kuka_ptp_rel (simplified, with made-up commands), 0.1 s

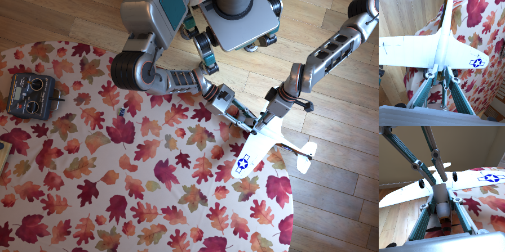R joints -49 134 9 131 -29 -68 -30, 590 -262 812, 84 44 -32, 53 -82 24, 35. L joints 92 -10 -77 71 -140 85 84, 610 -234 856, 25 -43 -87, 44 -75 50, 20. Torso joints 184. Camera 605 -521 1990, -9 4 -99, 46 89 0

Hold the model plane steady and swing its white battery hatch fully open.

R: GRIP(0.0)
L: PTP_REL {A1 0.06, A2 -0.34, A3 -0.18, A4 0.51, A5 -0.34, A6 0.25, A7 0.80}
